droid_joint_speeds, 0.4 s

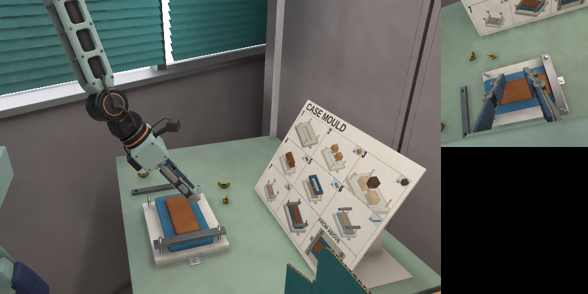R joints -28 30 -26 140 -20 -23 -150, 494 21 108, 56 0 -83, 0 -100 0, 44. Torso joints 394. Base. Camera 341 -709 568, 28 86 -42, 95 -31 -1

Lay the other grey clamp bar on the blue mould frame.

[-0.82, 0.14, -0.13, -0.08, 0.69, 0.18, 0.04, 0.68, 0.000, 0.000, 0.000, 0.000]
